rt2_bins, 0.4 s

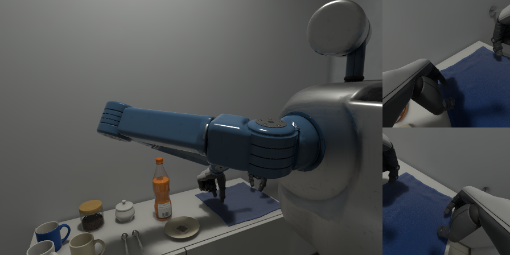R 604 -138 60, 0 14 -99, 100 0 0, 25, tips 21 34 177, 22 99 178, 9 61 105, -14 57 94, -30 55 85. L 602 94 60, 1 -15 -99, -100 0 -1, 24, tips 21 -35 176, 21 -99 178, 9 -61 105, -14 -57 94, -31 -56 85. Camera -350 626 636, 90 -39 -21, -40 -91 -5

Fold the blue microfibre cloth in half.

0 127 127 127 128 128 128 210 128 128 128 128 128 128 128 128 128 128 128 128 128 128 128 128 128 127 128 128 128 210 128 128 128 128 128 128 128 128 128 128 128 128 128 128 128
